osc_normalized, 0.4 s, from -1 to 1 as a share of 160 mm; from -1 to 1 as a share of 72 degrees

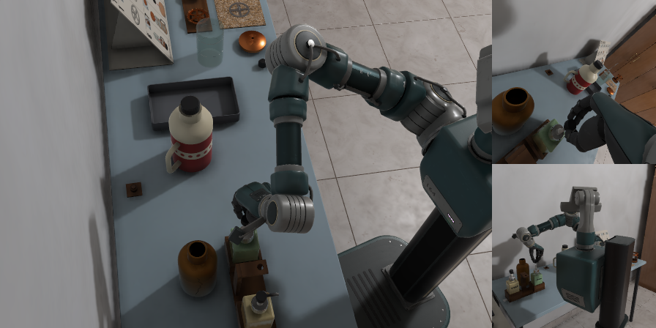R 504 -136 217, 0 0 -100, 8 -100 0, 16, tips 15 32 124, 24 64 125, 6 62 125, -10 43 56, -22 41 51. Base. Camera 805 332 1357, -27 -45 -85, -90 43 6

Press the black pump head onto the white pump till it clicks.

[-0.021, 0.015, -0.060, -0.012, -0.015, -0.007, 0.99, 0.007, 0.064, -0.033, -0.002, -0.037, -0.019, -0.005, -0.033, -0.019, 0.000, 0.000, 0.000, 0.000, 0.000, 0.000, 0.000, 0.000, 0.000]
